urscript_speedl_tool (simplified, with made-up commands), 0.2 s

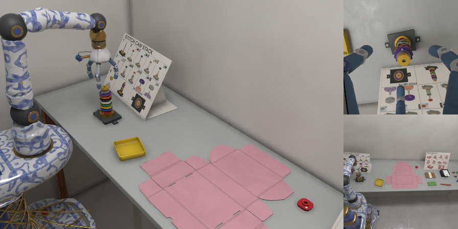R -291 734 1423, -1 100 0, 3 0 100, 108, tips 0 -62 147, 54 31 146, -54 31 146. Base. Camera 1719, 1 54 84, 100 -2 0

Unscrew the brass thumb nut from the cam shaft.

speedl(in_tool([-0.018, -0.006, 0.000, 0.02, -0.01, 0.04]), a=5)
rq_move(60)
set_thumb([0.000, 0.000, 0.000])
set_index([0.000, 0.000, 0.000])
set_middle([0.000, 0.000, 0.000])
set_base([0.000, 0.000, 0.00])
